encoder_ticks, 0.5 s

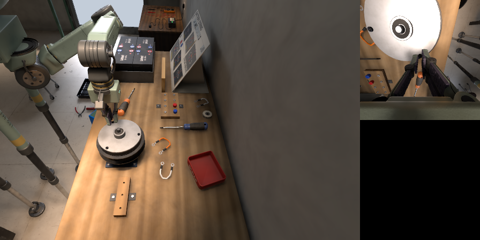R joints -24 113 72 114 62 96 2, 537 -256 118, 0 0 -100, -99 13 0, 8. Torso joints 594. Camera 649 -766 636, 18 66 -73, 98 -19 7
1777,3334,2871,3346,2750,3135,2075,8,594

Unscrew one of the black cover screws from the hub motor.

1781,3342,2872,3351,2743,3128,1284,5,593
